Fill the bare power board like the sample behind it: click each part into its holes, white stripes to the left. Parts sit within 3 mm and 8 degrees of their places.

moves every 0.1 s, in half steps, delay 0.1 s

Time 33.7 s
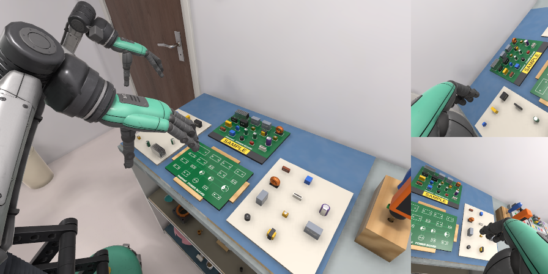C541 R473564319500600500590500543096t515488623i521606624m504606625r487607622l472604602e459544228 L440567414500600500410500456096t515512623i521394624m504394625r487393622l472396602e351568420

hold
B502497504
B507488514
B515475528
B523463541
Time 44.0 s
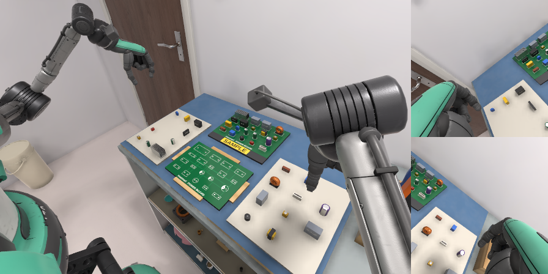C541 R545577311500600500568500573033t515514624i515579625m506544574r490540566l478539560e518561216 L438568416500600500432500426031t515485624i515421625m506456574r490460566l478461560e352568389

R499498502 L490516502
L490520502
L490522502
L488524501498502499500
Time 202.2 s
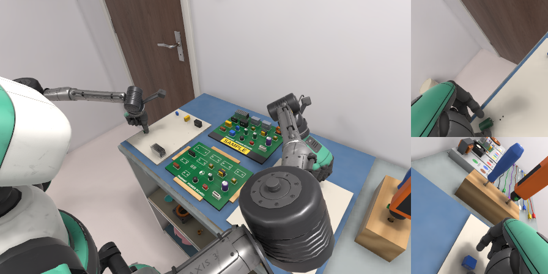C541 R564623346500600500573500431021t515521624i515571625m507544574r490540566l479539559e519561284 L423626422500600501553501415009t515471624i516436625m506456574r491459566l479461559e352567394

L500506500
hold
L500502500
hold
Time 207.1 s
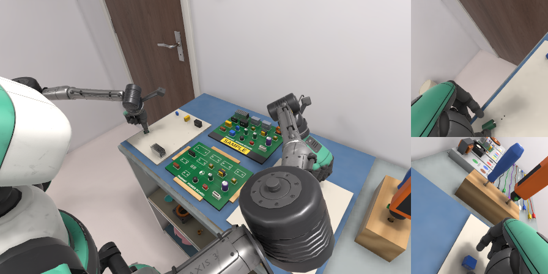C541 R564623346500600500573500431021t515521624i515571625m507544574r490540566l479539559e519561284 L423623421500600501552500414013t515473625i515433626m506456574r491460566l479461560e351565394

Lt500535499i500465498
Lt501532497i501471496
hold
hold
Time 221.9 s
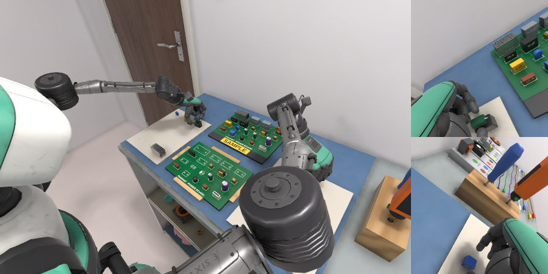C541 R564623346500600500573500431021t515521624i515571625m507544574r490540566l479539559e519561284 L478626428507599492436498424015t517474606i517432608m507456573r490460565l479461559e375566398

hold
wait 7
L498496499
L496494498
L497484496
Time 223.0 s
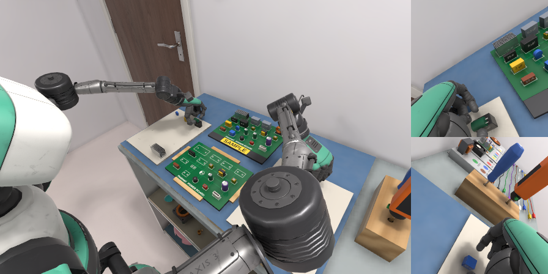C541 R564623346500600500573500431021t515521624i515571625m507544574r490540566l479539559e519561284 L478626428508599492436499424015t518474606i517431608m507457574r490460566l479461560e374566398

L497474496
L497462496
L498458499
L500462500
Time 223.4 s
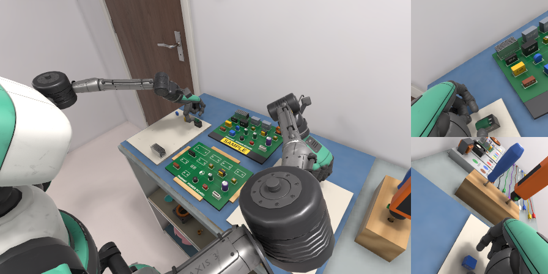C541 R564623346500600500573500431021t515521624i515571625m507544574r490540566l479539559e519561284 L478620427508599492436499424015t518474606i517431608m507457574r490460566l479461560e373564397

L500472500
hold
L498494499
hold
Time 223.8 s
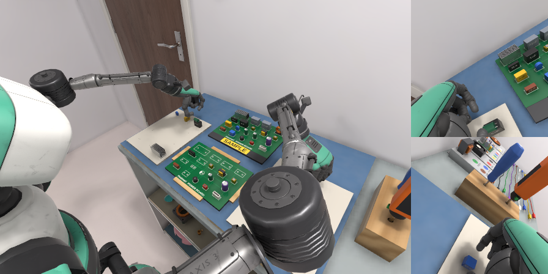C541 R564623346500600500573500431021t515521624i515571625m507544574r490540566l479539559e519561284 L477616427507599492436499424015t518474606i517431608m507457574r490460566l479461560e373563397

hold
L501498498
Lt500503505i499497506
Lt500512514i498485515
Lt500526517i498472516
Lt500532512i499469509
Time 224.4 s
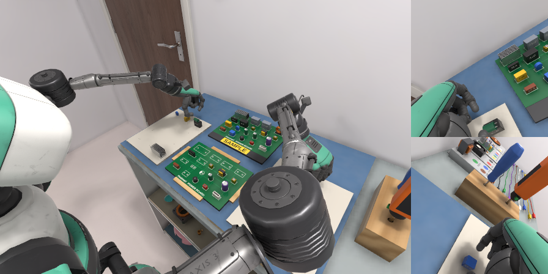C541 R564623346500600500573500431021t515521624i515571625m507544574r490540566l479539559e519561284 L478615427507599492436499423027t518481615i515422619m507457574r490460566l479461560e373563397

Lt500526504
Lt498514500i501491499
Lt498506499
hold
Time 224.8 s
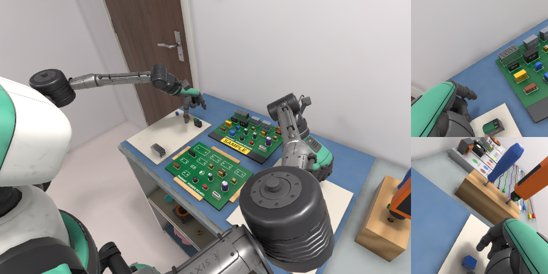C541 R564623346500600500573500431021t515521624i515571625m507544574r490540566l479539559e519561284 L478615427507599492436499424071t516512623i515395624m507457574r490460566l479461560e373563397

Lt499494501i500503501
L500500500499500497500t500488501i500508501
L499500502i500511501
L497500501497500496500t500488500i500512500e494496499
L497500501496502494500t499488500i499513500
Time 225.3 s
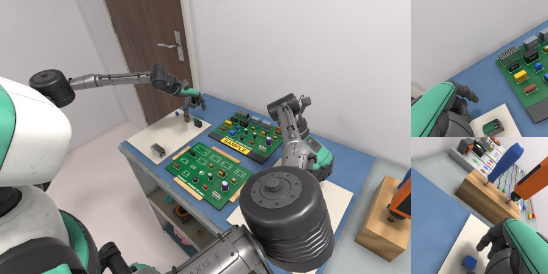C541 R564623346500600500573500431021t515521624i515571625m507544574r490540566l479539559e519561284 L477616427509599491436499424053t516500624i515406625m507457574r490460566l479461560e373563397

L497500501496502491500t499486500i499513500
L497502501494502490500t500486500i500513500
L497500501495502488500t500488500i500512500
L497500501493502487500t500490500i500512500
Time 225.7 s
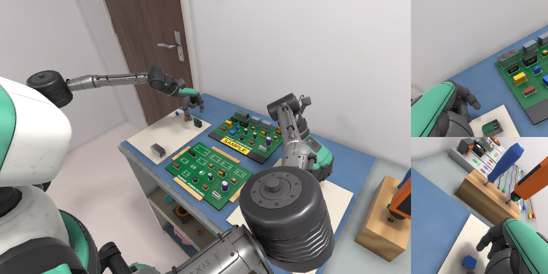C541 R564623346500600500573500431021t515521624i515571625m507544574r490540566l479539559e519561284 L477616427516598487434501425029t515483624i515422625m507457574r490460566l479461560e370564397

L497500501492504485500t500491500i500512500
L497502501492504485500t500492500i500505500
L495502502492504485500t500498500i500505500
L495502502491502482500t500497500
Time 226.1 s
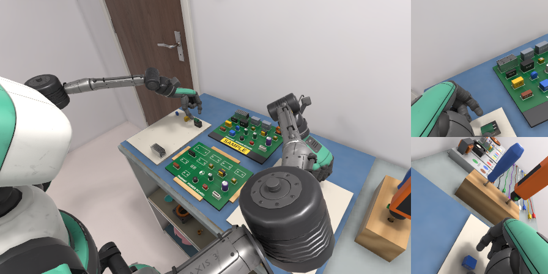C541 R564623346500600500573500431021t515521624i515571625m507544574r490540566l479539559e519561284 L477616427525595481432503426015t515474624i515432625m507457574r490460566l479461560e365567397

L496500503491502482500t500498499i500504499r500500499l500500499
L496500503491504482500t500493498i501508498m500500498r500500498l500500498
L497502501490504484500t500499500i500501500m499500500r501500500l500500499
L496502503490504484500t501496500i501504500m500500499r500500499
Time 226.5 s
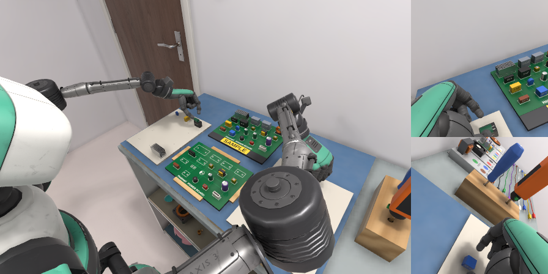C541 R564623346500600500573500431021t515521624i515571625m507544574r490540566l479539559e519561284 L477616428536590474431507428007t515470623i516438624m506457573r490460565l479461559e361570397

L497502501491504482500t501493499i501506499m500500497r500500498l500499498
L496502503493502483500t500501501i500497501m500500501r500500501l500500501
L497500501494502486500i499495501
L497500501493502487500m500500502r500500502
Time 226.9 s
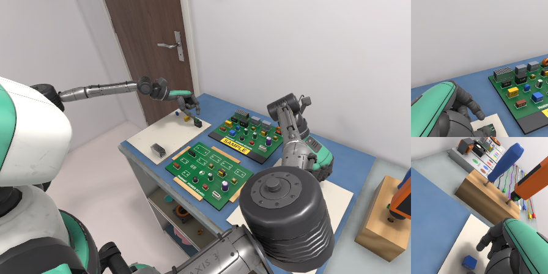C541 R564623346500600500573500431021t515521624i515571625m507544574r490540566l479539559e519561284 L477616428545583469431511429008t515470624i516437625m506457573r490460566l478461559e358574396

L496502503493502487500m500500501
L496502503495502488500t500501500
L497502501496502491500
L500500500496502491500
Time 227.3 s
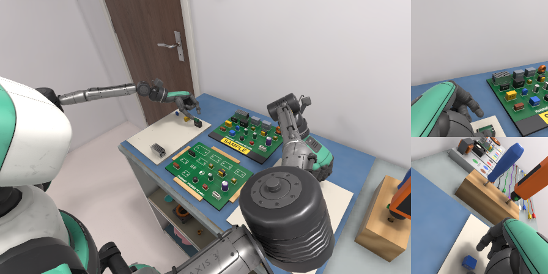C541 R564623346500600500573500431021t515521624i515571625m507544574r490540566l479539559e519561284 L476617428551578464431513429011t515472625i515435626m506457574r490460566l478461560e356576396

hold
L498500499497500496500
hold
hold
